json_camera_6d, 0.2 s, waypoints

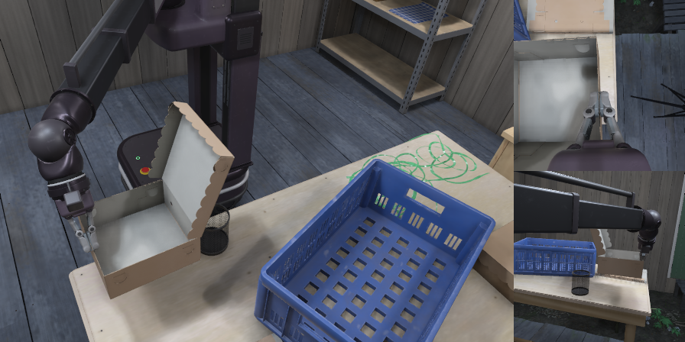R -302 133 756, 24 95 22, -84 32 -44, 0. Camera 821, 8 -74 -67
{"arm": {"position": [-0.302, 0.133, 0.756], "rotation": [0.485, 0.075, -0.871, -0.840, 0.317, -0.440], "gripper": 0.000}}

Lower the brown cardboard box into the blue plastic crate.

{"arm": {"position": [-0.300, 0.113, 0.738], "rotation": [0.488, 0.090, -0.868, -0.840, 0.319, -0.439], "gripper": 0.000}}
